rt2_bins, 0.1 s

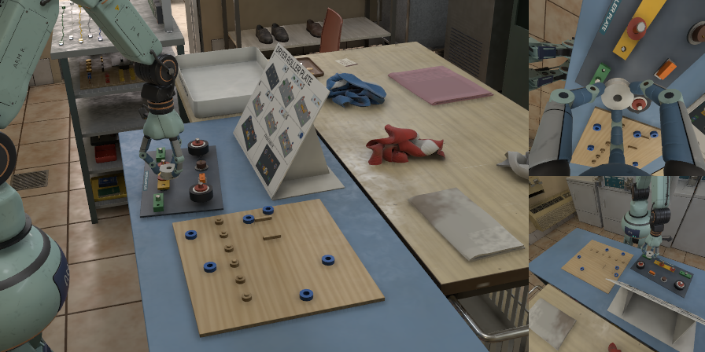R 364 248 955, 0 0 -100, 100 -8 0, 41, tips 0 -27 146, 25 14 146, -25 14 146. Base. Camera 260 -1212 1685, 20 86 -47, 97 -25 -4

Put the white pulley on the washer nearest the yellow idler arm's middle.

0 126 145 128 128 128 126 209 128 128 128 128 128 128 128 128 128 128 128 128
